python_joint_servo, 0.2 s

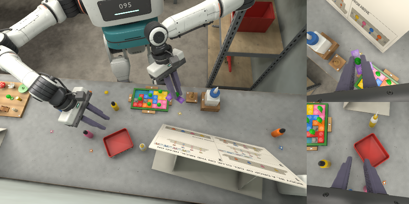R joints 99 49 -90 92 -75 73 -21, 545 -171 907, 19 38 -90, 90 -44 1, 30. L joints 114 28 -99 108 -96 92 107, 496 132 932, 40 20 -89, 47 -88 1, 15. Torso joints 246. Base. Camera 806 25 1601, -40 1 -92, 18 98 -6
right.servo_j([1.728, 0.849, -1.569, 1.607, -1.314, 1.271, -0.364])
right.gripper.move(0.030)
left.servo_j([1.981, 0.487, -1.736, 1.891, -1.668, 1.612, 1.860])
left.gripper.move(0.015)
torso.move(0.246)
base.move(0.000, 0.000, 0.000)

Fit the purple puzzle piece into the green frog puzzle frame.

left.servo_j([1.956, 0.338, -1.734, 1.858, -1.625, 1.676, 2.131])
left.gripper.move(0.000)
